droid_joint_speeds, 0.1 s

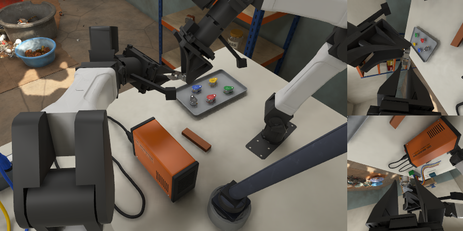R joints 31 -19 105 59 66 -19, 267 -107 218, 24 63 -74, -87 48 13, 44. L joints 39 -2 113 10 50 64, 290 -63 230, 12 -91 -39, 4 40 -91, 17. Camera -106 310 649, 49 -49 -72, -68 -73 3

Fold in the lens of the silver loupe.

[-0.22, -0.30, 0.33, -0.11, -0.04, 0.13, 0.42, 0.00, 0.00, 0.00, 0.00, 0.00, 0.00, 0.90]
